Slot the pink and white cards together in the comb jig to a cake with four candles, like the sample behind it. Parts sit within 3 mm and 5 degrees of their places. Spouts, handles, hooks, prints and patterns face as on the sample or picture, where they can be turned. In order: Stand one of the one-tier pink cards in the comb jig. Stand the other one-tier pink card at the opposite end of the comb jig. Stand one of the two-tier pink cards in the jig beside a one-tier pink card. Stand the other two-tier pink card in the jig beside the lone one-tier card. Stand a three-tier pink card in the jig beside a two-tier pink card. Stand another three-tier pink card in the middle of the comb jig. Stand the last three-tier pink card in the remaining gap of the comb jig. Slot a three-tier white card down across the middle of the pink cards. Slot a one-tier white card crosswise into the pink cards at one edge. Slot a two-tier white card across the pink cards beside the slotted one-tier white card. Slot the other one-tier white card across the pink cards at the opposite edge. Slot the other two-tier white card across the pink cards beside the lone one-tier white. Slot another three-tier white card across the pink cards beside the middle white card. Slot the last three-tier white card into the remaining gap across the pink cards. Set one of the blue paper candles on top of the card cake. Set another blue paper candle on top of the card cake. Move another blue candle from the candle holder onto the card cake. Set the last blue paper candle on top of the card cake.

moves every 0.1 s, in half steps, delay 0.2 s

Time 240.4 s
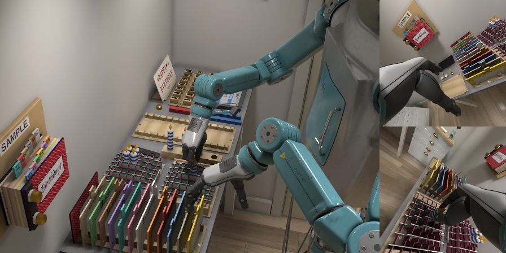C534 R513717528500600501451501413006t516532624i516560626m507545563e577674597 L525680448500600500600500501096t515512623i521394624m504394625e583646384

hold
Rt501505499i501495499
Rt499500500i500499500
Rt500499500i500501500
Rt500498500i500501500
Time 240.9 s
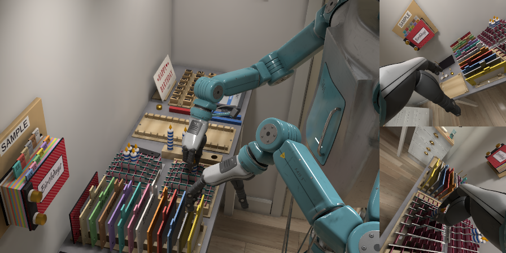C534 R513719528500600501451501413006t516532624i516561626m507545563e577674596 L525680448500600500600500501096t515512623i521394624m504394625e583646384

Rt500498500i500502500
Rt500497500i499503500
Rt500497500i499504500m500500501
Rt500499500m500500502
Rm500499507
Rt499500500i500501499m500499504
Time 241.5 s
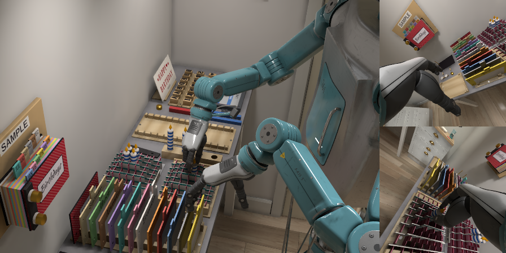C534 R513719528500600501451501413013t516527625i515565626m507545563e577674596 L525680448500600500600500501096t515512623i521394624m504394625e583646384

Rm499499507
Rm499500505
Rm500500505
hold
hold
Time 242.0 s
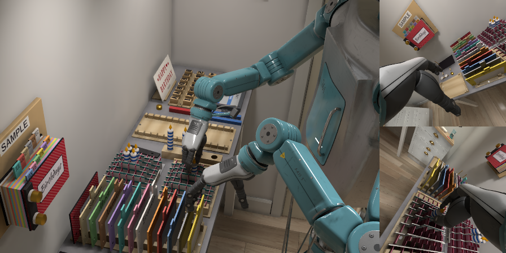C534 R513719529500600501451501413013t515527625i515567625m506543572e577674596 L525680448500600500600500501096t515512623i521394624m504394625e583646384

R500492500
R500482500
R500466500
R501456506t500497500i500503500
R503456527
R507464552
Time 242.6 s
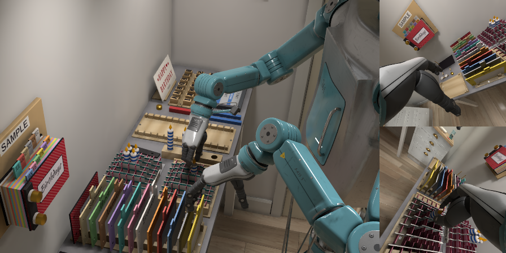C534 R513715528500600501451501413014t515527625i515567625m507543574e576673597 L525680448500600500600500501096t515512623i521394624m504394625e583646384

R511480577
R513494593
R514500601498500499500
R514502601e547472558
R513508593
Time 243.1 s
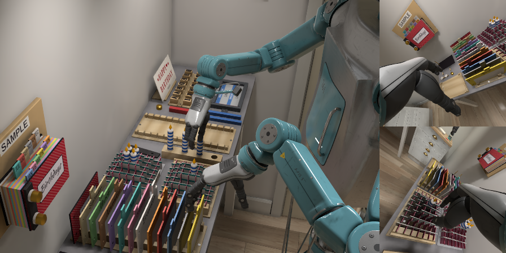C534 R515707544500600501451500413018t515524625i515570625m507543574e581668609 L525680448500600500600500501096t515512623i521394624m504394625e583646384

R511514581
R509526560
R505534538
R503532517
R499522504
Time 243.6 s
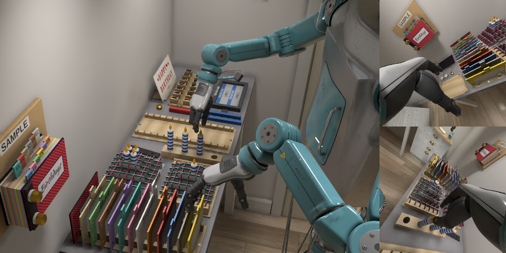C534 R518710566500600500451500413018t515524625i515570625m507543574e591662621 L525680448500600500600500501096t515512623i521394624m504394625e583646384

R501512498
hold
hold
hold
R500506500
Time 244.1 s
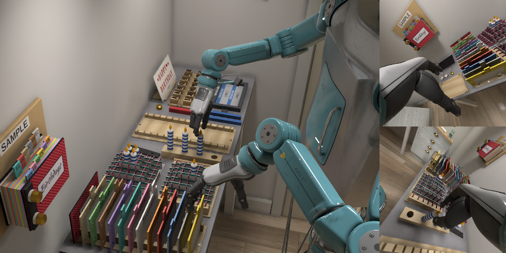C534 R519715568500600500451500413018t515524625i515570625m507543574e592663621 L525680448500600500600500501096t515512623i521394624m504394625e583646384

R500512500
R500520500
R500522500
R502520501
R502516501t500504500i500498500
Rt500506500i500496500
